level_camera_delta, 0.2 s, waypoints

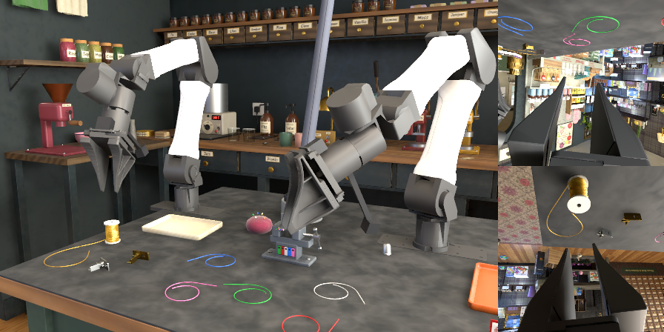R -285 203 882, -11 86 -50, 99 6 -11, 27. L 68 220 678, -83 53 -19, 16 -10 -98, 35. Camera 1179, 0 18 98, 100 0 0

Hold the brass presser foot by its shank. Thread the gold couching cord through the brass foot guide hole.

R492515470516491498493 L425509512476546495495
